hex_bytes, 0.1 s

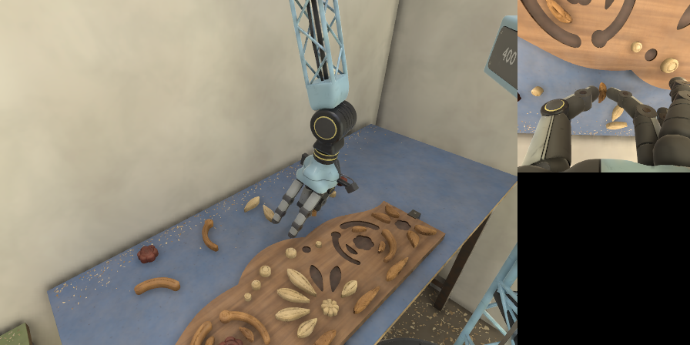R 129 582 665, -10 99 7, -74 -3 -67, 11, tips 0 -20 176, 30 113 166, 0 14 178, -30 114 166. Base. Camera 661, -2 56 83, 100 4 0

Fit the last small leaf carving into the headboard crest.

96080B7D87FD801843FFF800800800800800800800800800800800800800800800
